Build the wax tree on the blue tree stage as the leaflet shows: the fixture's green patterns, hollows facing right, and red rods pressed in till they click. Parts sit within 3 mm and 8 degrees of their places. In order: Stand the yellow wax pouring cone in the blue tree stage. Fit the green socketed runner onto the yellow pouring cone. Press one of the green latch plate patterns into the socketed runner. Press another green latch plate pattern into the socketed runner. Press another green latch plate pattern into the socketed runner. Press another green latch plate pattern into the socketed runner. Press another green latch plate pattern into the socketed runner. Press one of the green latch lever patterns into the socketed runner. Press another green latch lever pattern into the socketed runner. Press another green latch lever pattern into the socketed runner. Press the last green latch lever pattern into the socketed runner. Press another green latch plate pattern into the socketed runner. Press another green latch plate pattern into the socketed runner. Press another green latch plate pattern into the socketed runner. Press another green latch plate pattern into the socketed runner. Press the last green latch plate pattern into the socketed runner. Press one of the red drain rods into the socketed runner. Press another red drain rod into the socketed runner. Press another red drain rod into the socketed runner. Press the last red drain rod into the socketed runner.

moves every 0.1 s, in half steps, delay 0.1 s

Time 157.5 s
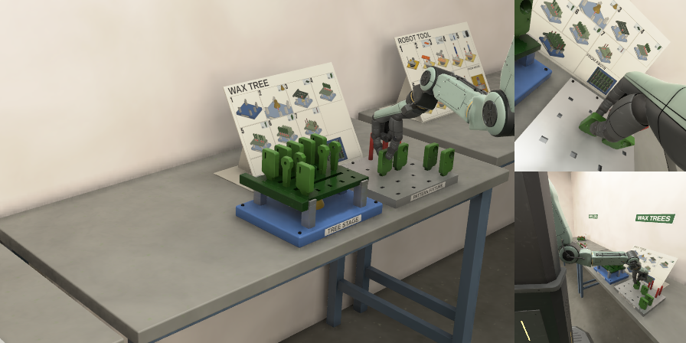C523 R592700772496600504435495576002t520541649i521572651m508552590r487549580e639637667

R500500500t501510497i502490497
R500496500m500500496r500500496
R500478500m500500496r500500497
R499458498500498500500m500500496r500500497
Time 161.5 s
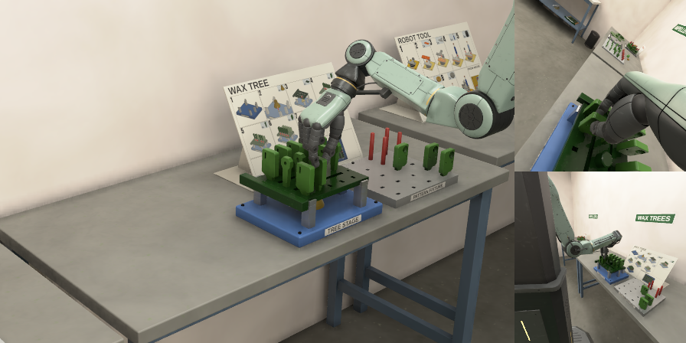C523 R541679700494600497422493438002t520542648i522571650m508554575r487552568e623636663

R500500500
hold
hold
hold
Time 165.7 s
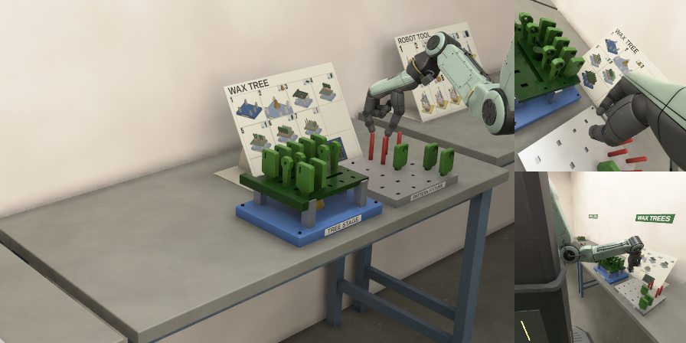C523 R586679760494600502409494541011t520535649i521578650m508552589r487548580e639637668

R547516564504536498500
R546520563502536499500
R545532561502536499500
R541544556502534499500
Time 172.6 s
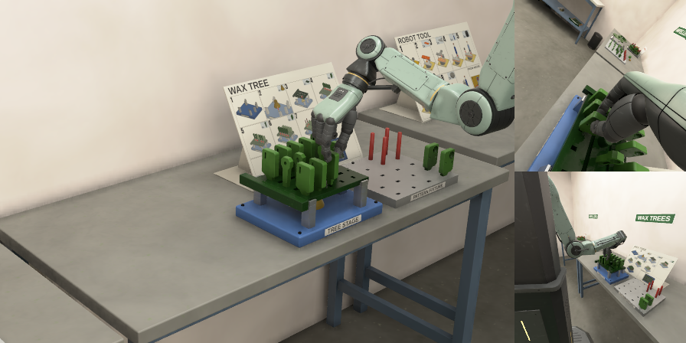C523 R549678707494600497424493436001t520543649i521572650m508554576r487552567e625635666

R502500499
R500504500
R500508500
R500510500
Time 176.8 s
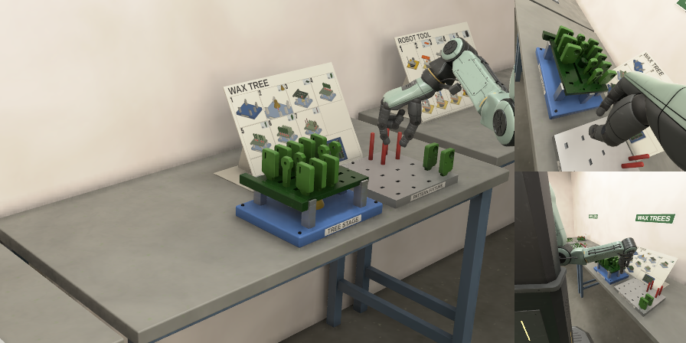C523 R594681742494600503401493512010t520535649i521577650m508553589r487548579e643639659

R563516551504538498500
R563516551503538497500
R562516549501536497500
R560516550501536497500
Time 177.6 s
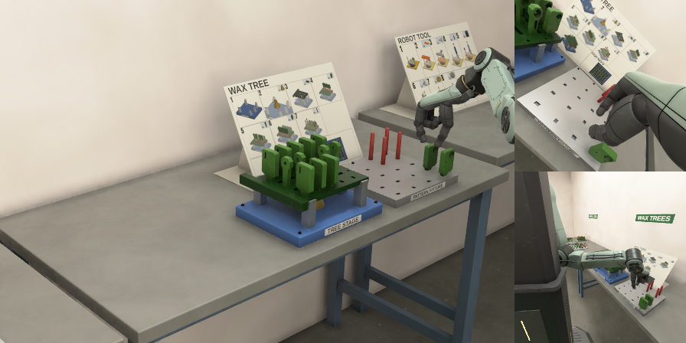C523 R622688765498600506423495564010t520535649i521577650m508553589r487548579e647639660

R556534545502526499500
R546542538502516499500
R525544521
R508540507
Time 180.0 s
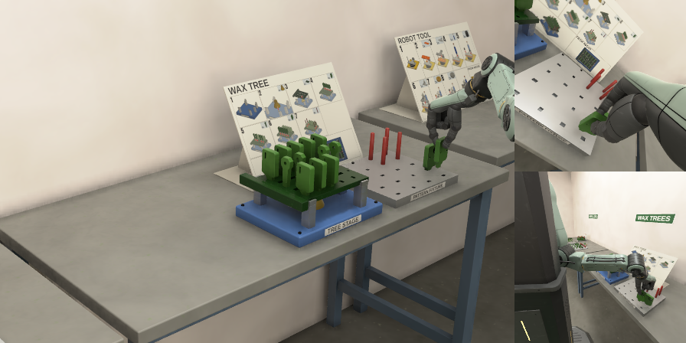C523 R628690769499600508428494569000t519542648i521572650m508552580r487549571e648639662

R443478458498462501500m500501497r500501497
R443482458498462501500
R443484458498464501500
R443486456498464501500m500501499r499502499
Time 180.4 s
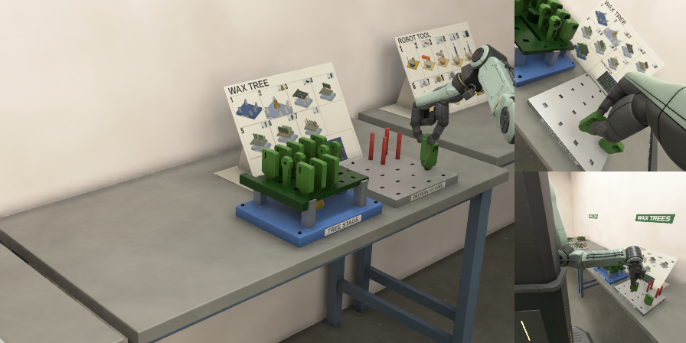C523 R615685759498600507412495547001t519542648i521572650m508553576r487550568e646639660

R443486453498462501500
R444486455498462501500
R443484458498464501500
R441484457498464501500
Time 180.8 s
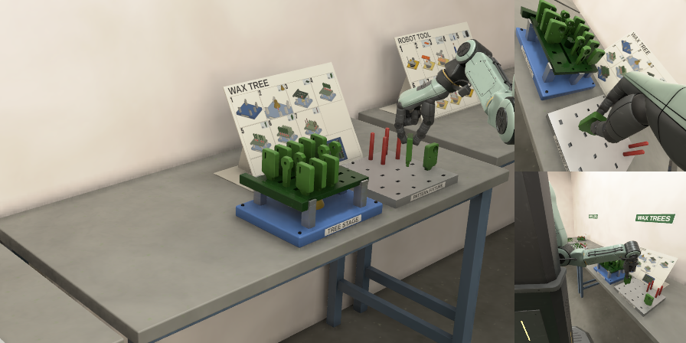C523 R602682749496600506402495520001t519542648i521572650m508554576r486552567e644639660

R443486456498464501500
R443486456499464503500
R443484456499462503500
R443484458498462501500
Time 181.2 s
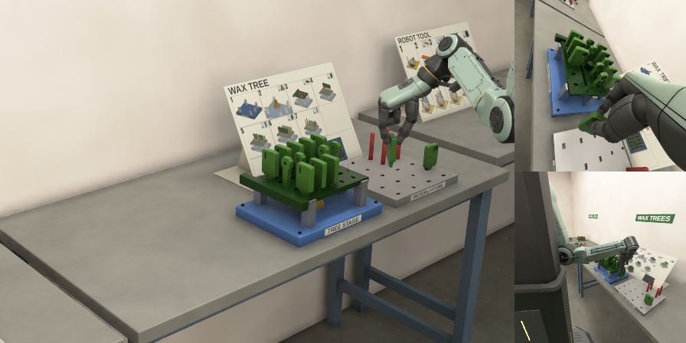C523 R588678738494600505401495489001t519542648i521572650m508554576r486552567e641638662

R443486458498464501500
R443486456498464501500
R443486458498464501500
R443486458498464501500
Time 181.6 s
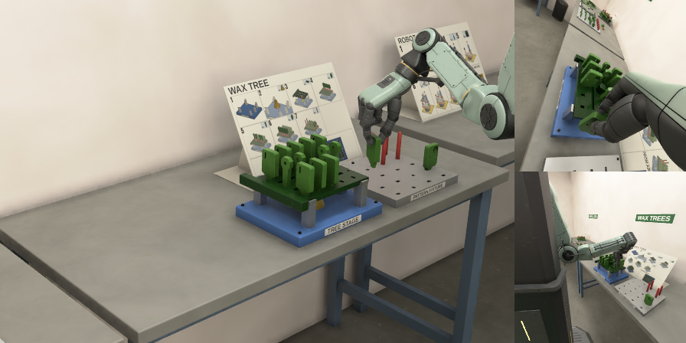C523 R576676730494600503406495465001t519542648i521572650m508554576r486552567e637638664

R443486456498464501500
R441488457498466501500
R440494455498472501500
R445500457498482501500
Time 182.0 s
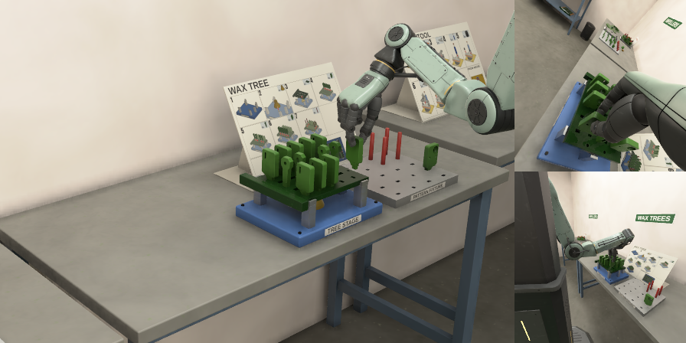C523 R563673720494600501419495442001t519542648i521572650m508554576r486552567e630636668

R464514470498490501500
R483522486
R494516496
R500506500
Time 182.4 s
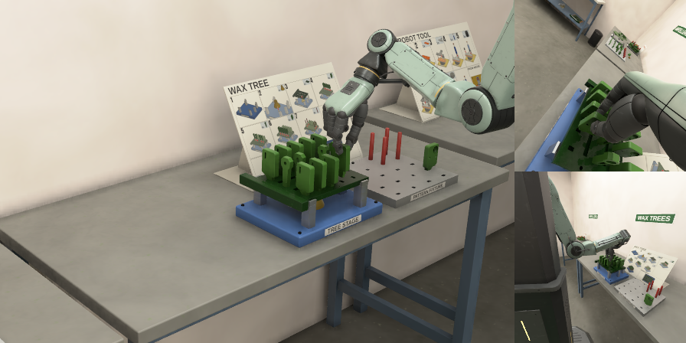C523 R556676714494600499423495436001t519542648i521572650m508554576r486552567e627635668

hold
hold
R504504498502502504500
R508508499501504506500
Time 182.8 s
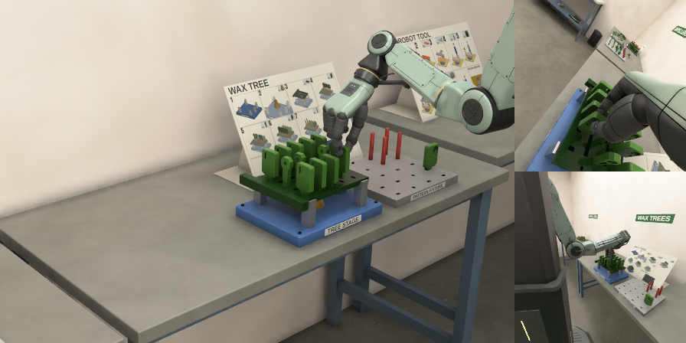C523 R556677714493600500423494436001t519542648i521572650m508554576r486552567e627635667

R506508499
R503506501
R500508500
R500512500
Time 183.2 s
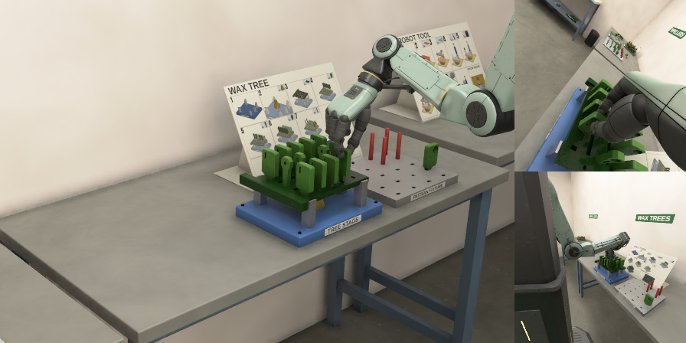C523 R557679714491600500422492438001t519542648i521572650m508554576r486552567e629636666

hold
hold
hold
hold
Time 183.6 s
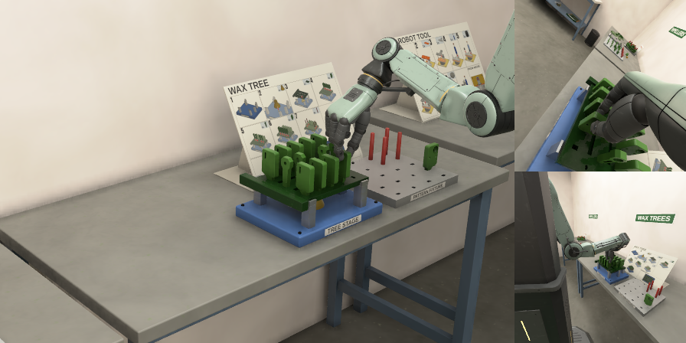C523 R557680714491600500422493438001t519542648i521572650m508554576r486552567e629636666

R500504500t502513496i502488496m500500501r500499501
R500508500t503522492i504479492
R500510500t504529488i505472488
R500510500
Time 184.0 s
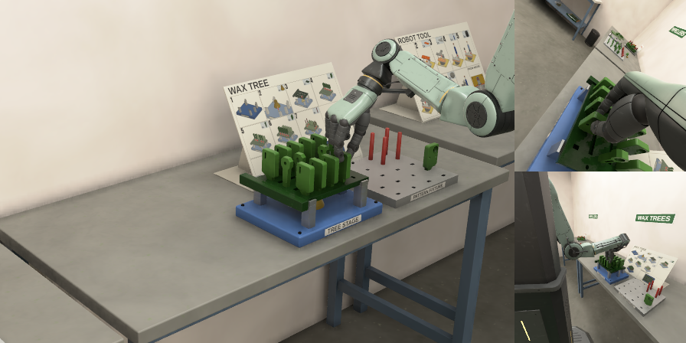C523 R557681714491600500422493438000t519543648i522571650m508554576r486551568e629636666

R499516498i504472488
R499522498m500500499
R500522500r500501499
hold
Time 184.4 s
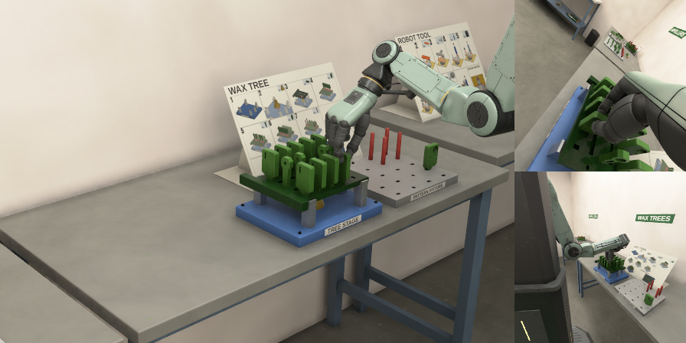C523 R557682714490599500422492438000t518544648i521571649m509554576r486551568e629636666

hold
R500514500t503521492i504478492
R500508500t501507498i501492498
R498504501t500499500i500501500
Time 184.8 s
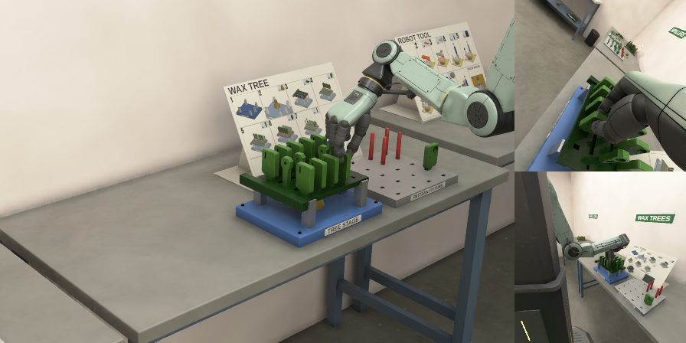C523 R557681714490600500422492438000t518544648i521572650m509554576r486552567e629636666

R498502501
R500500500
R500498500t500500499i500500499
R500494500t500498500i499502500
R500486500t500496500i499504500
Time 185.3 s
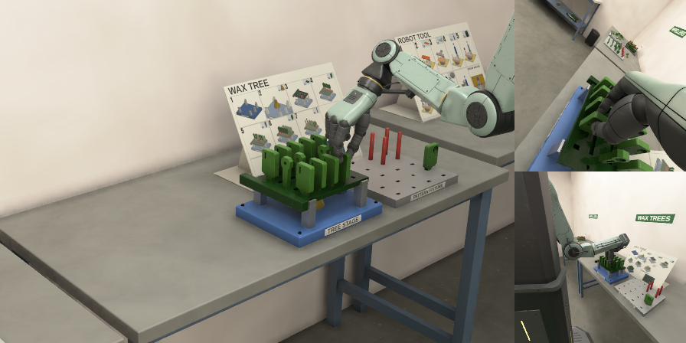C523 R557681714491600500422493438003t518542648i521574650m509554576r486552567e629636665

R503470503
R511460510500502500500t501496500i500501500m500498503r500498504
R529468529500510500500m500499505r500499506
R545484545500520500500m499499509r500499506
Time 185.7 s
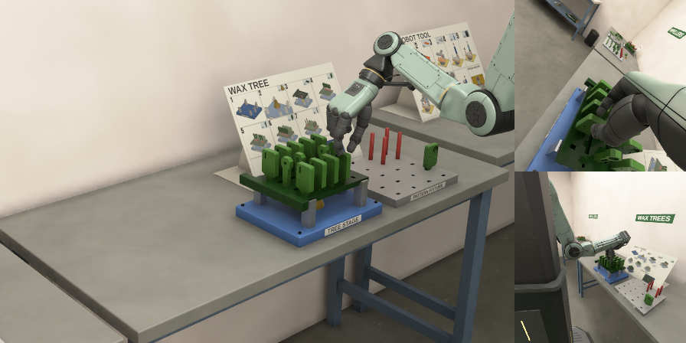C523 R558675715491600500422493438009t518538648i521577650m509554576r486551568e629636666

R551496554500530500500t501498501m499500508r501499506
R550504552502534499500r501499505
R549510550504536500500m500500503r500498505
R551514549504536500500m500500503r500499503
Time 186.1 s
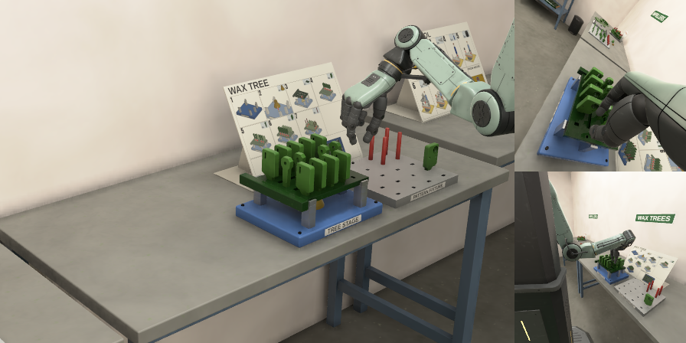C523 R570674728491600503409493459011t519535649i521577650m508552586r487550577e635637666

R551516549502536499500r500499502
R550516552502536499500m500500502
R550516552504536498500
R549516550504536498500
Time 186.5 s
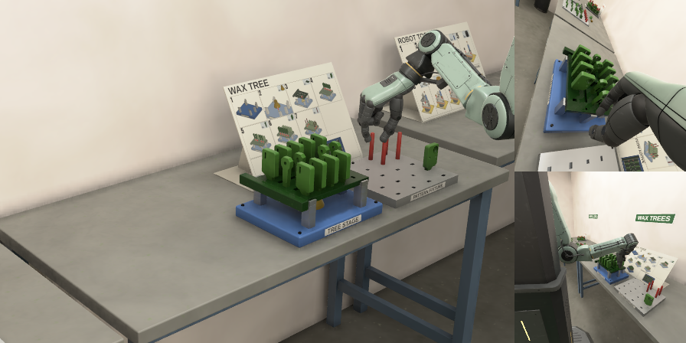C523 R580677738491599506402493482011t519535649i521577650m508552589r487548579e638638664

R547514551504536498500
R547516551504536498500
R549516550504536498500
R549516550504536498500
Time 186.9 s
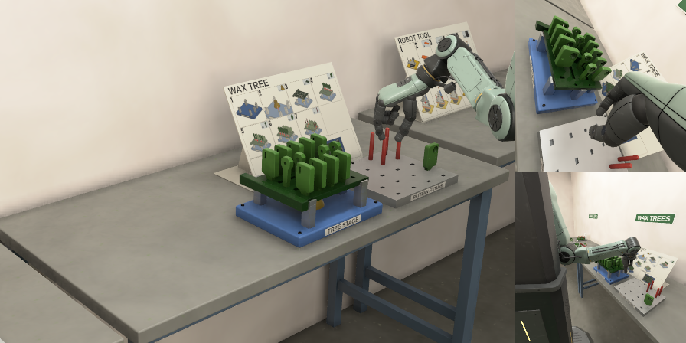C523 R591680750494599510401493510011t519535649i521577650m508552589r487548580e642638663

R549516550504536498500
R549516550504536498500
R547516551503536497500
R547516551501536497500
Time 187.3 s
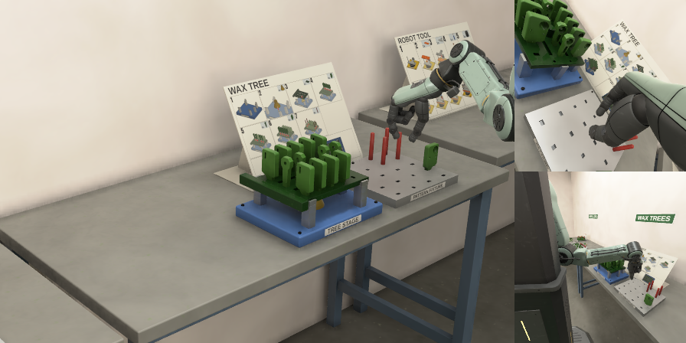C523 R603684761498599512407494537011t519535649i521577650m508552589r487548580e644638663

R548516553504536498500
R548518553504536498500
R547522551503536497500
R547526551503534497500
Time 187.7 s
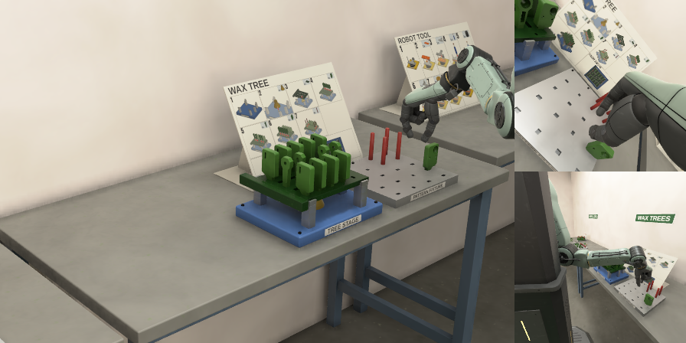C523 R614688773502599512421494561011t519535649i521577650m508552589r487548580e645638666

R543536546501524497500
R535542539502514499500
R520542524504508498500
R505538506
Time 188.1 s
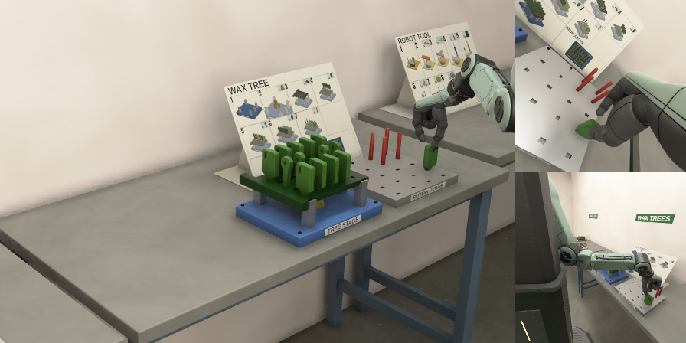C523 R624695783505599512434495575011t519535649i521577650m508552589r487548580e646636671

R499522498
hold
hold
Rt500504500i500498500
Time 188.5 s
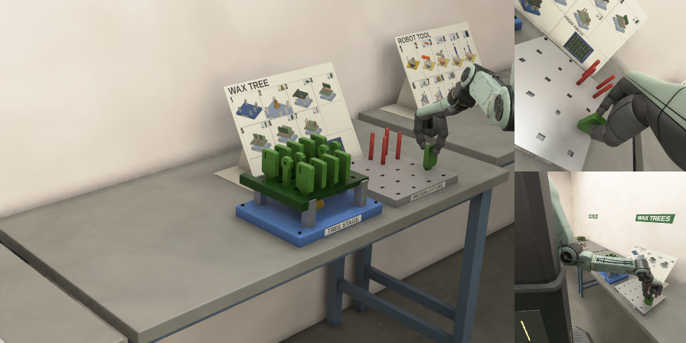C523 R625700784507599513435494576011t519535649i521577650m508552589r487548580e646636671

R502502499t500506500i500497501
Ri500496501
R499500498t500505500i500495500
Rt500505500i501493500
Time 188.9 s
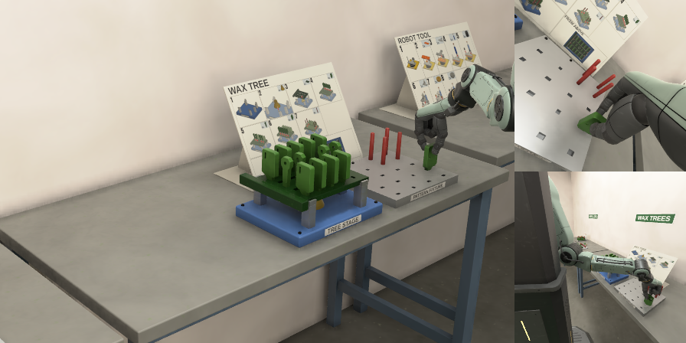C523 R625701784507599513435494576004t520540649i521574651m508552589r487548580e646636671

Rt500501500i501497500
Rt500504498i501494498r500500499
Rt501508497i501491497m500500497r500500497
Rt501512496i501490496m500500496r500500496
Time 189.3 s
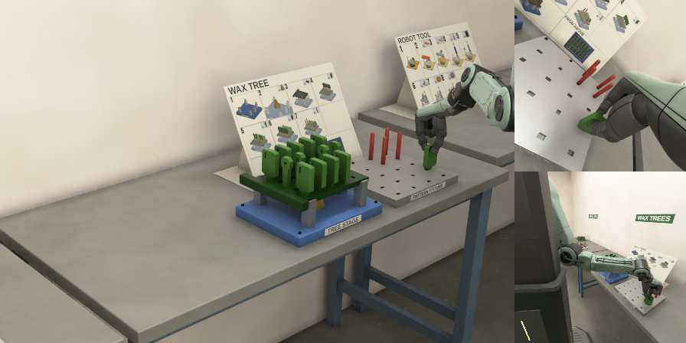C523 R625701784507599513435494576002t519540649i522571651m508552589r487548579e646636671

R500496500r500500496
R499480498i502490497m500500496r500500497
R496462495500498500500m500500496r500500497
R482454480500490500500m500500496r500501497
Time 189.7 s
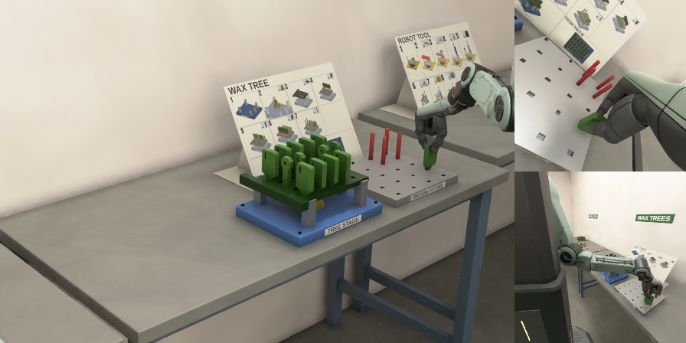C523 R625699784507599513435494576001t519542648i521571650m508552585r487548575e646636671

R468456464498482501500m500500496r500501497
R460466455498474501500t502511497m500500496r500501497
R458472456500466500500
R458478456500464500500m500501497r500501497
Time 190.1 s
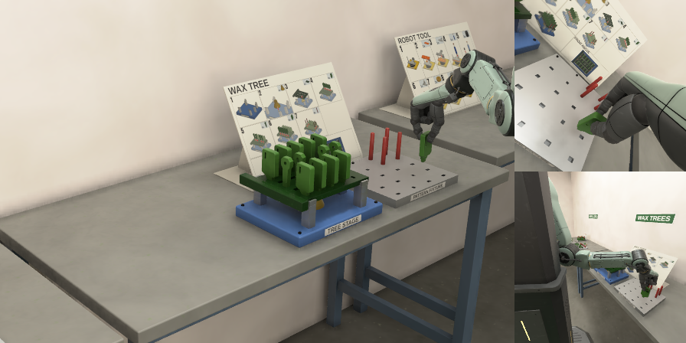C523 R618690777505599514426494567001t519542648i522571651m508553579r487549571e645637667

R458482456498464501500
R455484455498464501500
R455484455498464501500m500501499r500502499
R457486454498462501500
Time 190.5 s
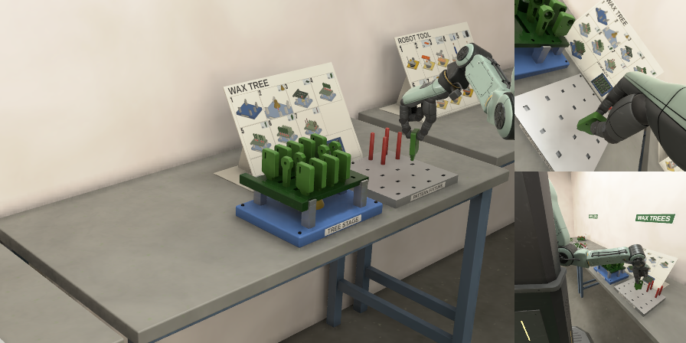C523 R609685767501599515410494544001t520542648i522571651m508554577r487550568e644638664

R456486452498462501500
R457486454498464501500
R455486455498464501500
R455486455498464501500
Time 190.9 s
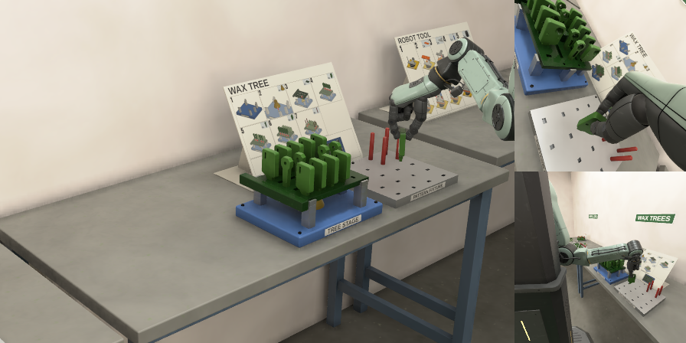C523 R599682757497599515402494517002t520542648i522571651m508554576r487552567e643638664

R457484454497464499500
R457484454497464499500
R455484455498464501500
R455486455498462501500
